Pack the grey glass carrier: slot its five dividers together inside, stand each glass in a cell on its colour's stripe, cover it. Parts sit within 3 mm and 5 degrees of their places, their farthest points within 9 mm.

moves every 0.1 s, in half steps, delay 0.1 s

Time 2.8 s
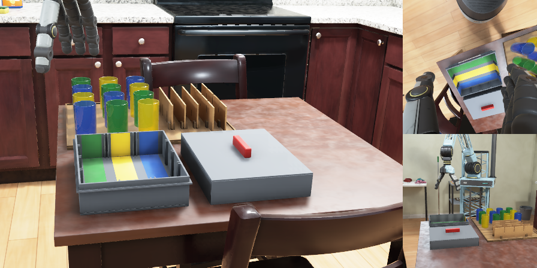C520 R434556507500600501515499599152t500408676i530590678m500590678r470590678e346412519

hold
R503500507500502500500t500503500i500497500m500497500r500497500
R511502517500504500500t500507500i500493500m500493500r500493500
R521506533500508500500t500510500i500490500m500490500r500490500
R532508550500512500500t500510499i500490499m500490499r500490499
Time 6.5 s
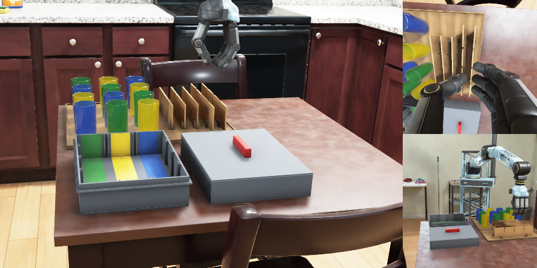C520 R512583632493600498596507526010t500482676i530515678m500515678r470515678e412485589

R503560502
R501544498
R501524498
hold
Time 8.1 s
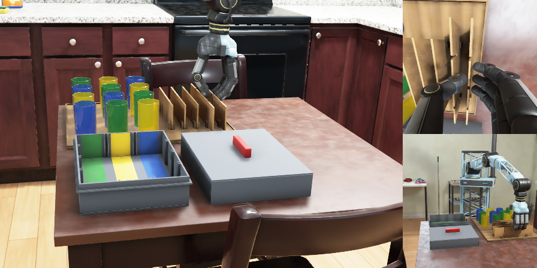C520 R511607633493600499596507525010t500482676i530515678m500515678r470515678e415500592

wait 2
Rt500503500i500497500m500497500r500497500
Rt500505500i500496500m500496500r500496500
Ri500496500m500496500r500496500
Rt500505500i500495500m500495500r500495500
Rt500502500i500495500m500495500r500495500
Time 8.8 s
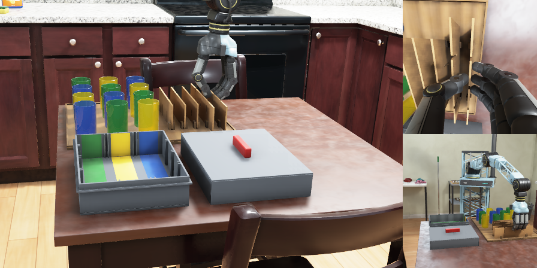C520 R511607633493600499596507525003t500486676i530512678m500512678r470512678e415500592

Ri500500499m500500499r500500499
Rt500507497i500499499m500498499r500498499
R500498500t500512495i500496498m500496498r500496498
R500484500t500514493i500493497m500493497r500493497
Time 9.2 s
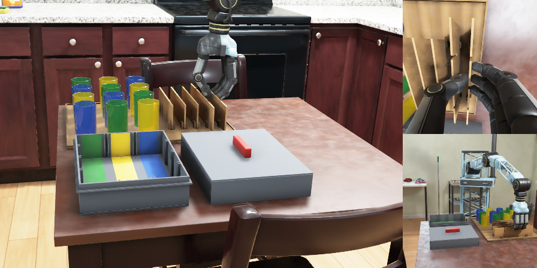C520 R511607633493600499596507525001t500487676i530511678m500511678r470511678e415500592

R498464499
R498436499t500513494i500492497m500492497r500492497
R498414499
R499402497
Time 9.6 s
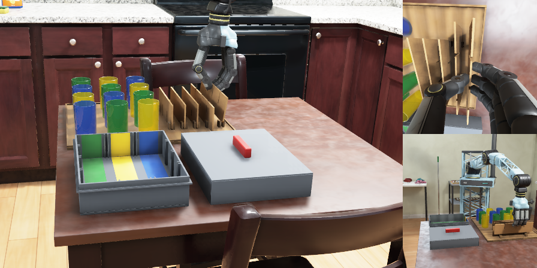C520 R511598633493600499596507525000t500488675i530511678m500511678r470511678e414495592

R496404488
R489418466
R478438442500500500500
R469458417
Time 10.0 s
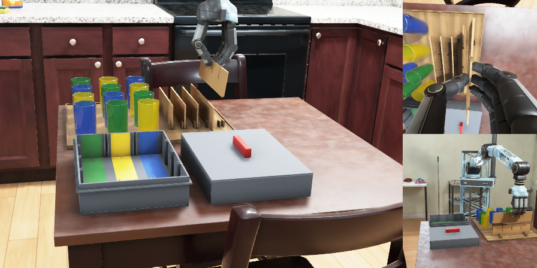C520 R510581629494600499597507525000t500488675i530510678m500511678r470511678e411482589

R464474402499500497500
R463488394501500496500
R461494393501500496500e470422430
R461498393
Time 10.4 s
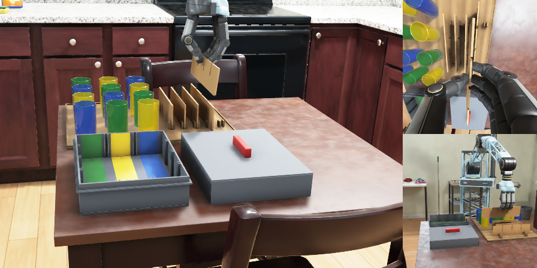C520 R503576609496600499597504525000t500488675i530510678m500511678r470511678e405463577

R462500391501500498500
R461500393502500497500
R461498393501500496500
R461498393
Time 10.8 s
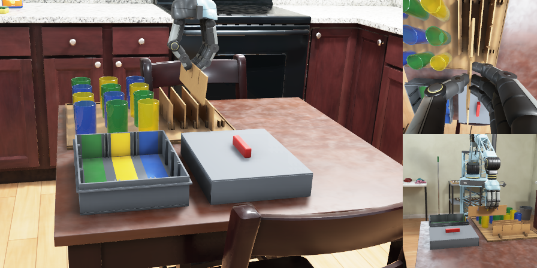C520 R495576587499600500597501525000t500488675i530510678m500511678r470511678e399450563

R463500394499500497500
R461500393501502496500
R462498391501502496500
R461498393
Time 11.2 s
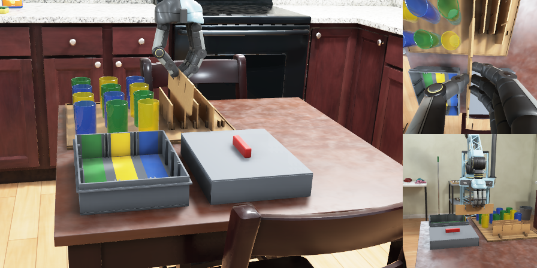C520 R488576565502600501597498524000t500488675i530510678m500511678r470511678e393441552

R461500393501500498500
R461500393501500496500
R462500391501500496500
R463506394499500497500
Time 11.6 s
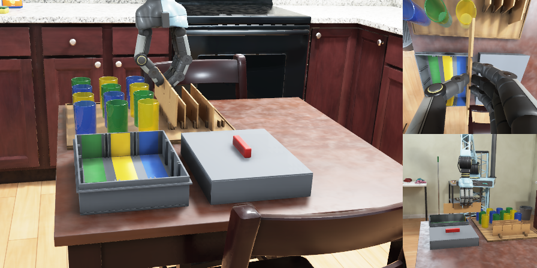C520 R480576543505600501597495524000t500488675i530510678m500511678r470511678e386435541

R463516396501500498500
R468530407
R473544422
R483550453498500499500
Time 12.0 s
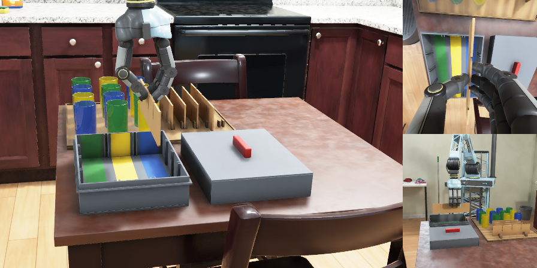C520 R473580523507600502597493524000t500488675i530510678m500511678r470511678e382433529

R492544480
R498524496
hold
hold
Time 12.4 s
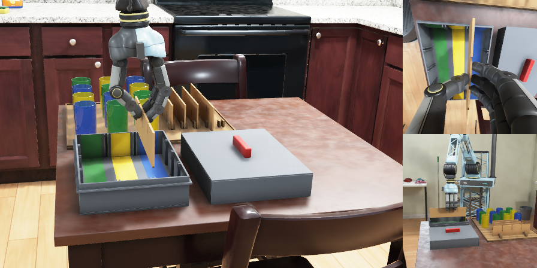C520 R472588518507600502597493524000t500488675i530510678m500511678r470511678e384437526

hold
hold
R499508502
R496516502501500498500
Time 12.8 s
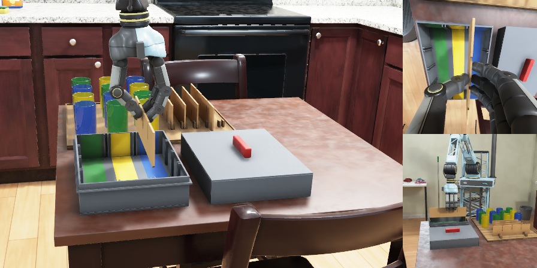C520 R472587518507600501597493524000t500488675i530510678m500511678r470511678e384437526

R496522502
R494522501503498499500
R496524502
R499528502
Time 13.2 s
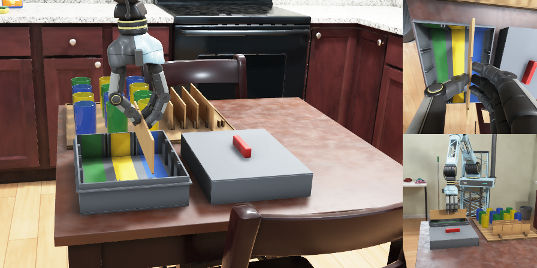C520 R471592519508600503596492525000t500488675i530510678m500511678r470511678e385438525

R500536500
R500546500
R500554500
R499554502
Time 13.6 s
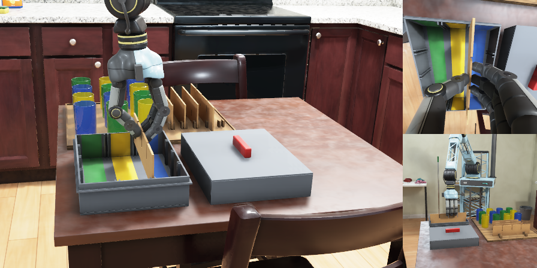C520 R471600519507600503596492525000t500488675i530510678m500511678r470511678e389442524

R499544502
R498528499
R500514500
hold
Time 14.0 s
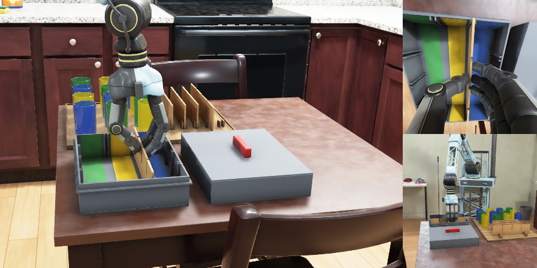C520 R471608519507600503596492525000t500488675i530511678m500511678r470511678e393447523

hold
Rt500509497i500494498m500494498r500494498
Rt500503499i500498499m500498499r500498499
Rt500499500i500501500m500501500r500501500
hold
Rt500499500i500501500m500501500r500501500
R498498499i500501500m500501500r500501500
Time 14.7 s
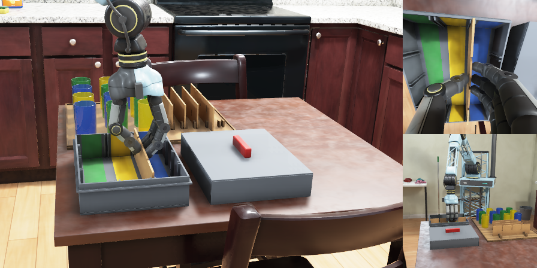C520 R471608519508600503596492525002t500487676i530512678m500512678r470512678e393448523

R498482499t500497500i500503500m500503500r500503500
R500462500
R501440503
R503428509t500498500
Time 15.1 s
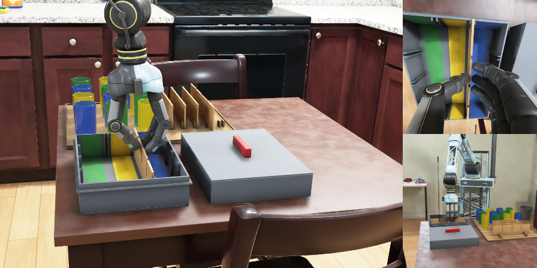C520 R471605519508600503596492525006t500485676i530514678m500514678r470514678e391446523

R510430533
R517446562
R527470590499500504500t500499500
R531484605498500506500
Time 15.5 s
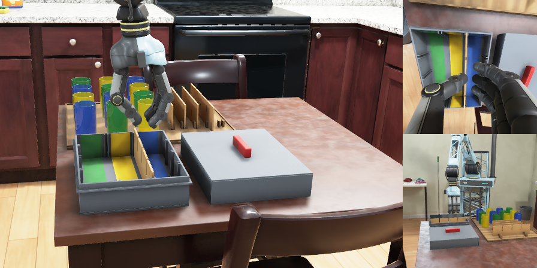C520 R473591525508600503596491525009t500483676i530515678m500515678r470515678e387438528

R534496611
R533498613498500503500
R533498613499500504500
R533500613498500506500
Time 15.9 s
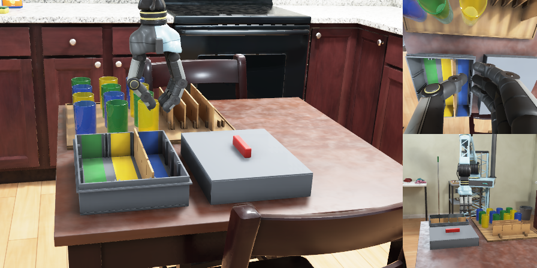C520 R479589547505600502597495525009t500482676i530515678m500515678r470515678e391440541

R534502611
R533500613499500504500
R533500613499500504500
R534498611499500504500
